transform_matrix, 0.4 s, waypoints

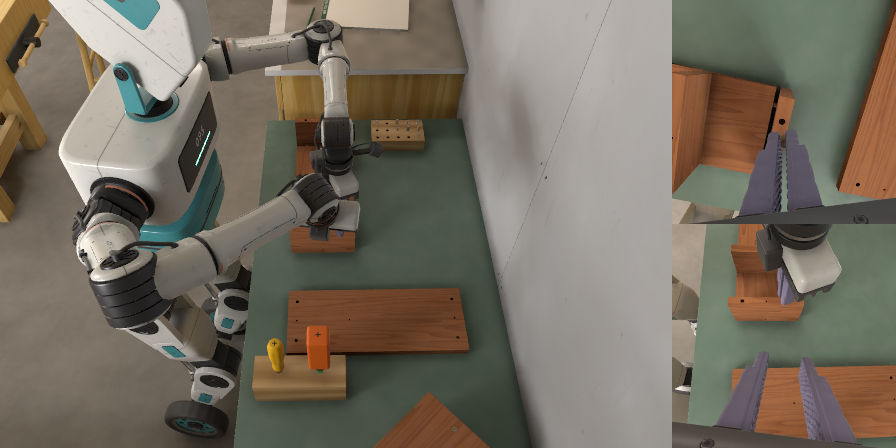R 420 -98 283, 0 46 -89, 100 0 1, 34. L 414 53 144, 0 0 -100, 50 -87 0, 6. Base. Camera 544 -787 1180, -10 61 -78, 99 15 -1
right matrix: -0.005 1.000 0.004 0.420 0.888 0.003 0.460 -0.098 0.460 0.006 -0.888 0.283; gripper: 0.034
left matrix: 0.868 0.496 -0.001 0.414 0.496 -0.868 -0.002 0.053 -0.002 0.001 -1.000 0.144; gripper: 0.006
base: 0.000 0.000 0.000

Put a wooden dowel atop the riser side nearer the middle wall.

left matrix: 0.864 0.504 0.002 0.426 0.504 -0.864 -0.010 0.060 -0.003 0.009 -1.000 0.134; gripper: 0.000
